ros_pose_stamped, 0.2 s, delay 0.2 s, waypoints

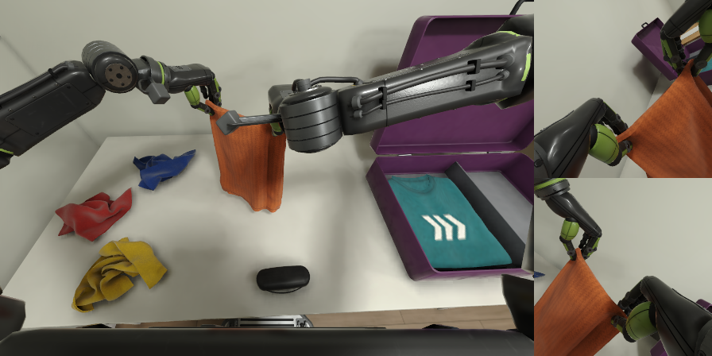R 473 -20 387, 40 3 -92, 91 9 40, 2, tips 20 30 123, 22 49 125, 3 45 124, -12 47 121, -28 49 109. L 562 132 378, 26 -27 -92, -64 66 -38, 4, tips 13 -28 123, 21 -47 124, 5 -47 126, -13 -48 122, -28 -49 110. Base. Head 0 52. Camera 99 2 672, 61 0 -79, 0 -100 0
right_pose: {position: {x: 0.4734, y: -0.0201, z: 0.3875}, orientation: {x: 0.658, y: 0.725, z: 0.150, w: 0.140}}
right_gripper: {position: 0.0017}
right_thumb: {thumb_x: 0.0202, thumb_y: 0.0302, thumb_z: 0.1233}
right_index: {index_x: 0.0215, index_y: 0.0491, index_z: 0.1253}
right_middle: {middle_x: 0.0032, middle_y: 0.0447, middle_z: 0.1241}
right_ring: {ring_x: -0.0125, ring_y: 0.0469, ring_z: 0.1214}
right_little: {little_x: -0.0280, little_y: 0.0488, little_z: 0.1094}
left_pose: {position: {x: 0.5620, y: 0.1318, z: 0.3779}, orientation: {x: -0.368, y: 0.909, z: -0.180, w: 0.072}}
left_gripper: {position: 0.0039}
left_thumb: {thumb_x: 0.0134, thumb_y: -0.0279, thumb_z: 0.1234}
left_index: {index_x: 0.0207, index_y: -0.0467, index_z: 0.1244}
left_middle: {middle_x: 0.0052, middle_y: -0.0470, middle_z: 0.1256}
left_ring: {ring_x: -0.0127, ring_y: -0.0479, ring_z: 0.1222}
left_little: {little_x: -0.0280, little_y: -0.0489, little_z: 0.1097}
base: {forward: 0.0000, left: 0.0000, turn_left: 0.000}
head: {pan: 0.001, tilt: 0.906}

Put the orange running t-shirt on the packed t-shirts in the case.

right_pose: {position: {x: 0.4997, y: -0.0358, z: 0.4255}, orientation: {x: 0.593, y: 0.761, z: 0.207, w: 0.165}}
right_gripper: {position: 0.0000}
right_thumb: {thumb_x: 0.0198, thumb_y: 0.0649, thumb_z: 0.1071}
right_index: {index_x: 0.0184, index_y: 0.0265, index_z: 0.1138}
right_middle: {middle_x: 0.0053, middle_y: 0.0365, middle_z: 0.1192}
right_ring: {ring_x: -0.0125, ring_y: 0.0468, ring_z: 0.1214}
right_little: {little_x: -0.0275, little_y: 0.0496, little_z: 0.1094}
left_pose: {position: {x: 0.5550, y: 0.1319, z: 0.4147}, orientation: {x: -0.442, y: 0.861, z: -0.222, w: 0.118}}
left_gripper: {position: 0.0000}
left_thumb: {thumb_x: 0.0196, thumb_y: -0.0649, thumb_z: 0.1071}
left_index: {index_x: 0.0188, index_y: -0.0276, index_z: 0.1142}
left_middle: {middle_x: 0.0051, middle_y: -0.0360, middle_z: 0.1186}
left_ring: {ring_x: -0.0124, ring_y: -0.0472, ring_z: 0.1216}
left_little: {little_x: -0.0275, little_y: -0.0497, little_z: 0.1096}
head: {pan: -0.001, tilt: 0.907}
